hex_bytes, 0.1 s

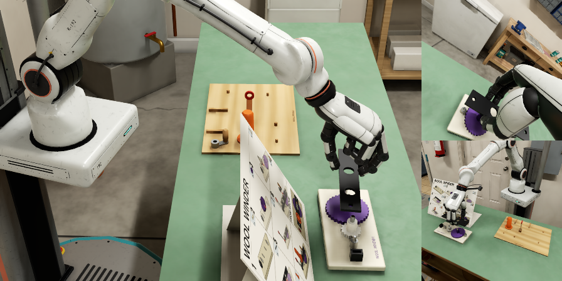R 286 842 1079, -2 100 0, 99 2 -16, 36, tips 21 38 176, 33 95 178, 9 96 178, -14 60 79, -31 60 72. Base. Camera 981, -1 58 81, 100 2 0

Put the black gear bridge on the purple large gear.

7DB80D8B67F67FC7ABD79800800800800800800800800800800800800800800800800800800
